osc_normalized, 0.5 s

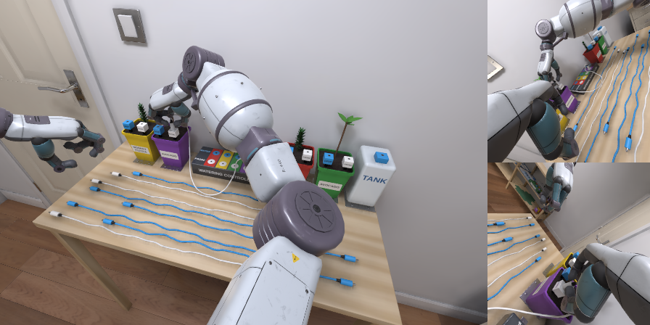R 902 86 181, 29 14 -95, -19 98 8, 5, tips 24 40 133, 27 76 135, 9 55 88. L 675 221 180, 22 -2 -98, -78 59 -19, 19, tips 24 -31 134, 26 -85 136, 9 -54 92. Base. Camera 325 -297 578, 74 17 -65, 25 -97 2

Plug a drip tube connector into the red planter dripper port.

[-0.445, -0.150, 0.386, 0.037, 0.041, -0.229, 0.83, -0.001, 0.007, -0.002, -0.004, -0.001, -0.001, 0.000, -0.011, 0.011, 0.045, -0.246, 0.090, -0.048, 0.058, -0.017, 0.77, -0.003, -0.007, -0.004, -0.003, 0.018, -0.004, 0.000, 0.000, 0.000, 0.000, 0.000, 0.000]
